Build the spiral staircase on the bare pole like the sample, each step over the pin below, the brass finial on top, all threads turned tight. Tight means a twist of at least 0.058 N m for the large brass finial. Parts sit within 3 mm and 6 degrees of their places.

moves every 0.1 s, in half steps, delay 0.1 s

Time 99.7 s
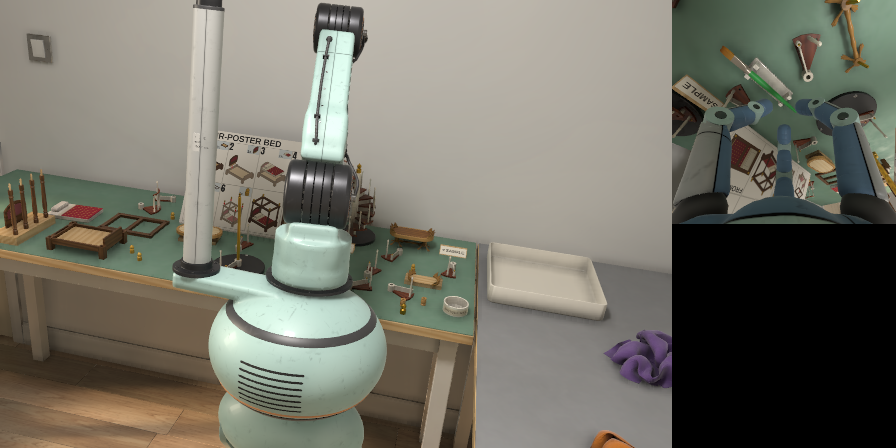C523 R501667643491599508402493482031t500476646i520512647m480512647e504532590

R606488513516536490500
R608488514515536491500
R608488514511536494500
R608488514510536498500
R609488512507536499500
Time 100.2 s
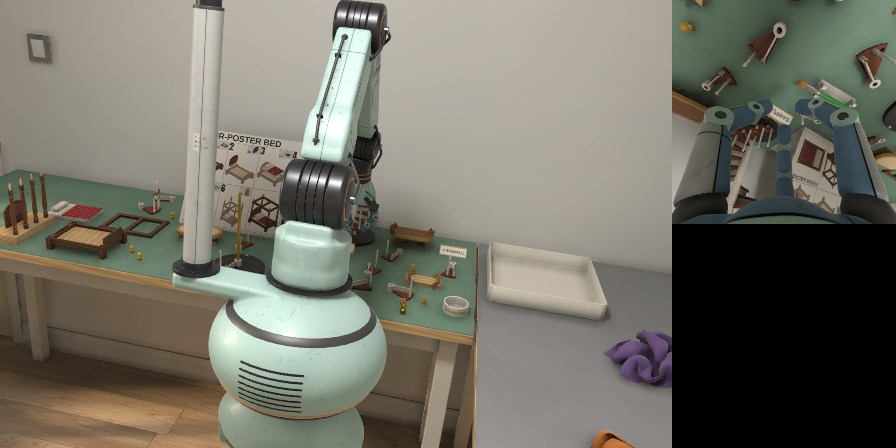C523 R531663647503598522401500516031t500476646i520512647m480512647e516530586

R606488513504534500500
R608488514500534504500
R607488515495534506500
R607486515490534508500
R609486516487534509500
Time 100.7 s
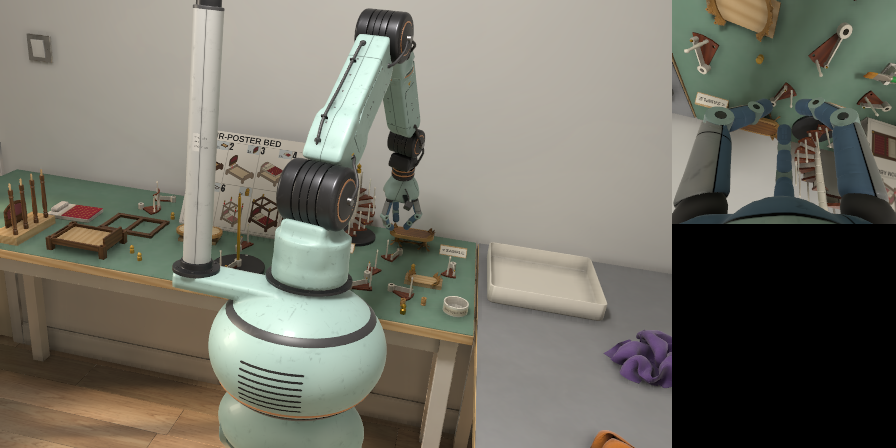C523 R560660650506598520412496547031t500476646i520512647m480512647e529536587

R609486516487534509500
R606490517485534509500
R603502516484534506500
R598522516485532504500
R576556512489524504500
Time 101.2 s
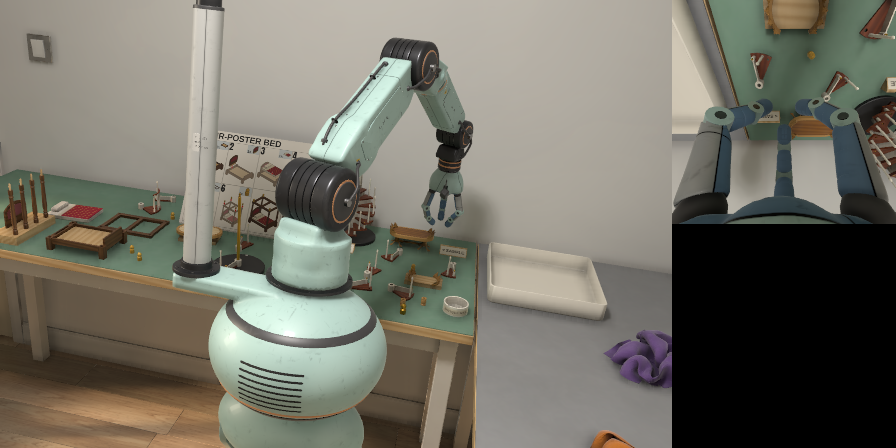C523 R590658653501600504432498573031t500476646i520512647m480512647e545555592

R545578507495514502500
R520554505498508499500
R505520502
hold
hold
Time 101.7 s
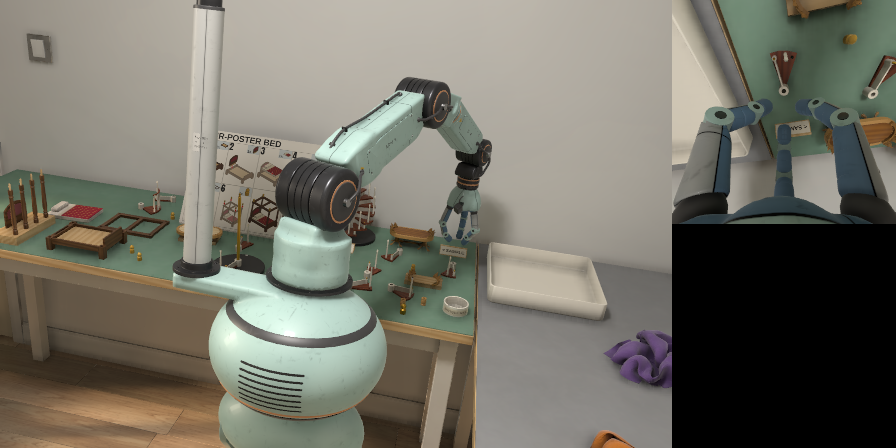C523 R598671654500600500440500580031t500476646i520512647m480512647e550567595

R501524503500498500500
R501548503
R501560503501498498500
R502556501503498499500
R500552500
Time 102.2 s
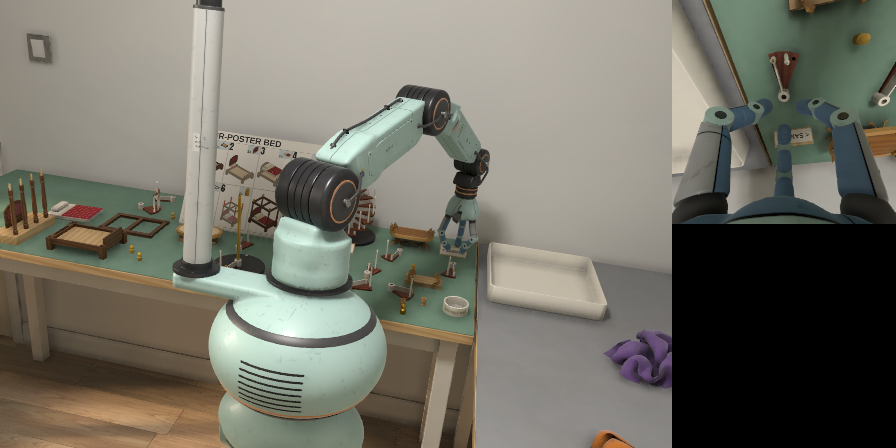C523 R599680655500600500439500579031t500476646i520512647m480512647e551575597

R500544500
R500534500
R498526499
R500512500
R500504500
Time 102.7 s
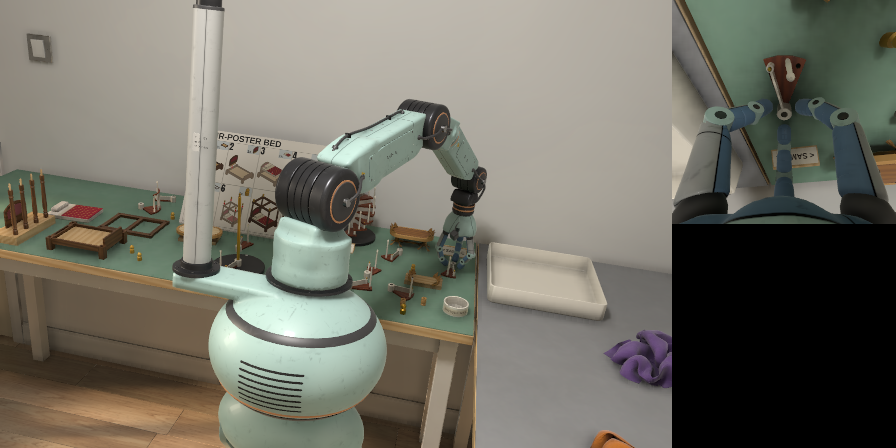C523 R598690655500600501438499579031t500476646i520512647m480512647e552581598

hold
Rt500505500i495496499m504497500
hold
Rt500505500i495497500m504497500
Rt500505500i496498500m505497500
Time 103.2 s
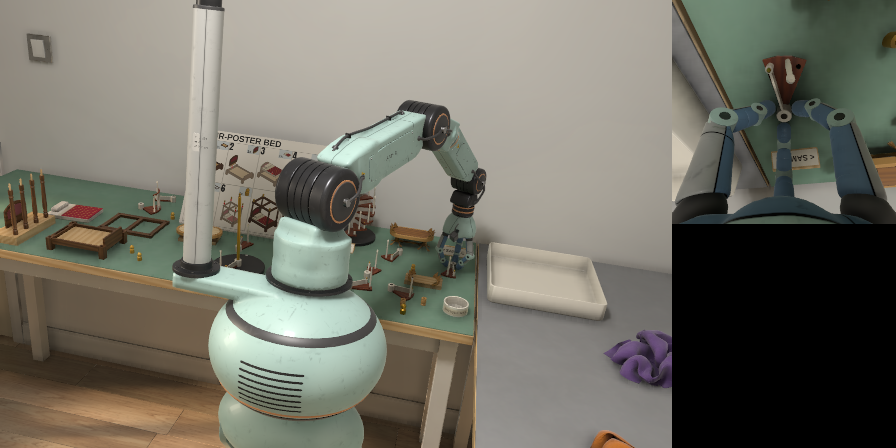C523 R599690655500600501439499579021t500481646i515509646m483510647e552581598

Rt500505500i496498500m505497500
Rt500505500i495497500m505497500
Rt500501500i500499500m505497500
Rt500504498i494496497m506497497
Rt500509495i488493492m512493492
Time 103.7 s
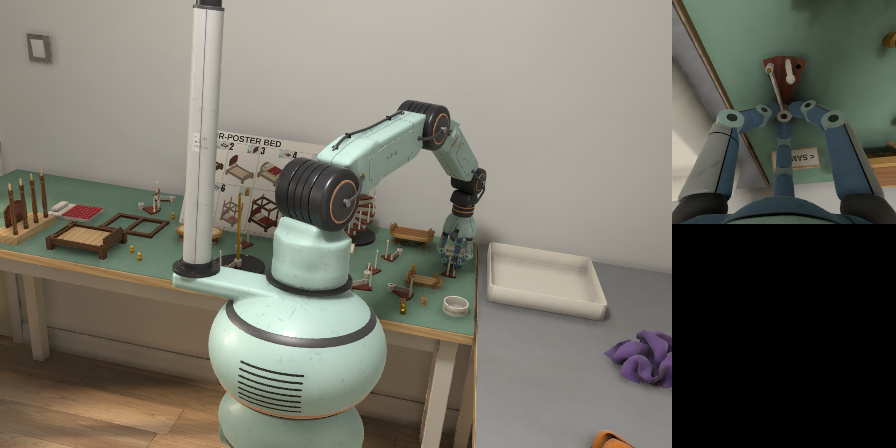C523 R599690655500600501439499579014t500485647i513507647m488507648e552581598

Rt500512494i485492491m514492491
R500498500t500509495i488494493m510494493
R500486500m510494494
R500470500i489493494
R500446500m511494494
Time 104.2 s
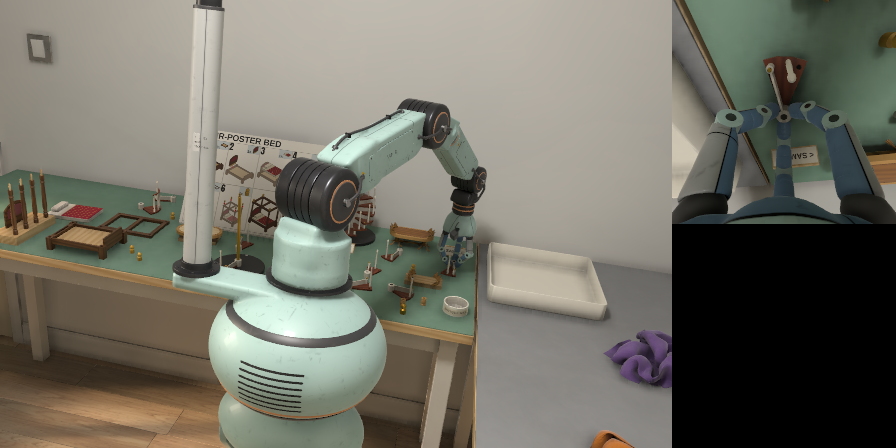C523 R598687655500600501439499579012t500486646i512507646m488507646e552578598

R500428500
R500422500t500509496i488492493
R500424500t500510496m512493493
R500456500t500510495i487492492m513493492
R502484501t500511495
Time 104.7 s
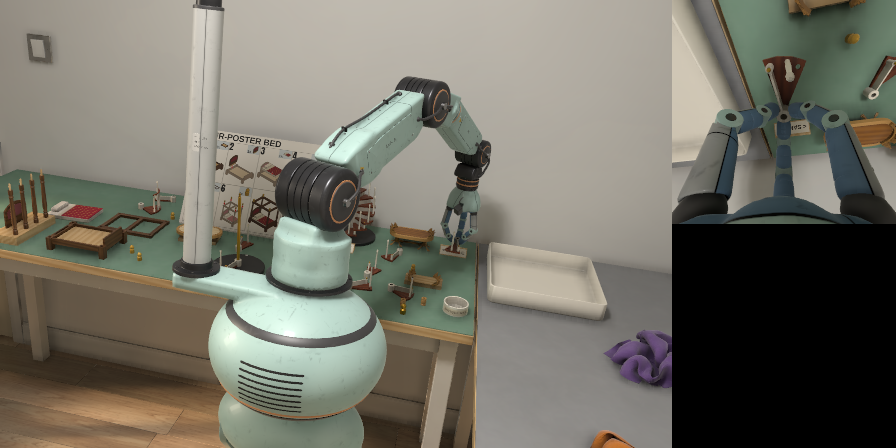C523 R598669655500600501439499579012t500486646i512507646m488507646e549566595

Ri486491492
Rm513492492
R492498499t500512494i485491491
R454488495510498498500m514492492
R413476489520498496500
